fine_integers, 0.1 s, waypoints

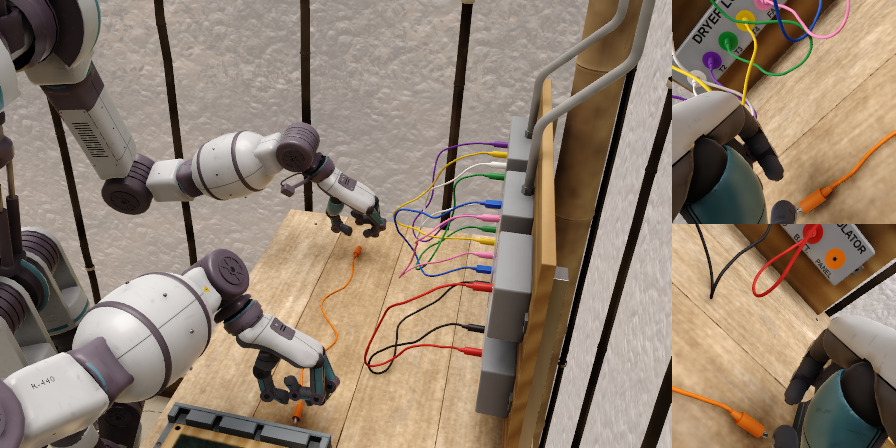R 497 -254 42, 3 -21 -98, 98 -16 7, 11, tips 24 36 133, 26 81 135, 8 54 93. L 604 262 46, 12 19 -97, -96 25 -7, 11, tips 24 -36 133, 26 -81 135, 8 -55 93. Base. Camera 571 -1038 872, -1 85 -52, 100 2 0
49745,-25382,4239,22577,19013,-1724,1123,2377,3605,13325,2583,8100,13507,825,5435,9305,60350,26234,4594,-17946,23133,1166,1119,2446,-3617,13322,2582,-8094,13540,846,-5459,9277,0,0,0

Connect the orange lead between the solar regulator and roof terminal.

49864,-23451,962,22415,19148,-1676,1184,2367,3573,13317,2540,8126,13475,798,5451,9307,60220,24780,1012,-17852,23165,1180,1212,2453,-3623,13322,2582,-8068,13529,845,-5426,9262,22,-2,-1
